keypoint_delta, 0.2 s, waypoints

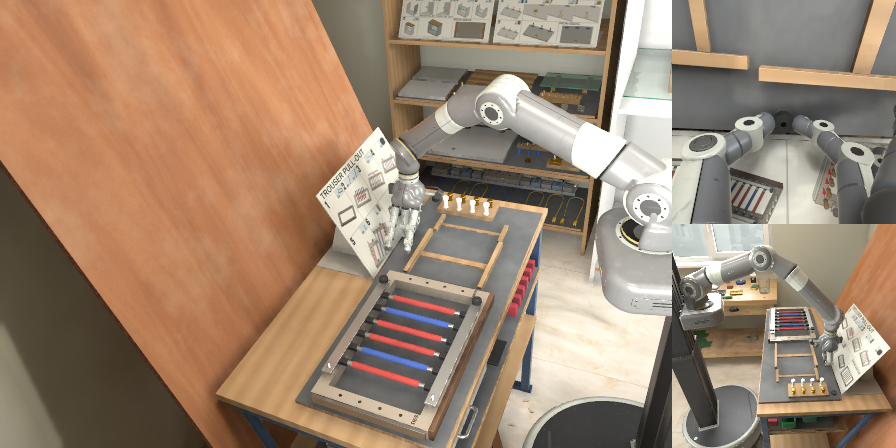R 89 1163 1581, -2 100 -5, -43 -5 -90, 19, tips 0 -23 175, 30 118 162, 0 20 177, -30 116 164. Base. Camera 2060, -7 58 81, 99 12 0

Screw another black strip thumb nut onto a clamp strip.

R500487500493500487506501514t500512496i500492506m500484494r500494504 B500500500
